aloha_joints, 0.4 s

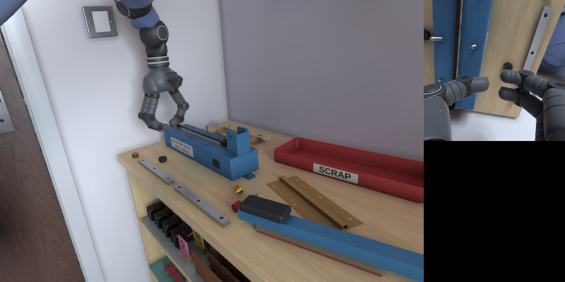R joints 127 5 -113 106 -61 30 6, 644 149 99, -1 0 -100, -100 -9 1, 15, tips 0 -19 158, 15 18 160, -15 18 159. Torso joints 456. Camera 263 -570 339, 56 75 -35, 77 -62 -10
[2.209, 0.092, -1.973, 1.844, -1.068, 0.524, 0.097, 0.10, 0.000, -0.019, 0.158, 0.015, 0.018, 0.160, -0.015, 0.018, 0.159, 0.456]

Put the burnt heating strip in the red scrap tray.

[2.225, 0.183, -2.041, 1.799, -1.100, 0.551, 0.051, 0.09, 0.000, -0.019, 0.159, 0.015, 0.017, 0.160, -0.015, 0.017, 0.160, 0.457]
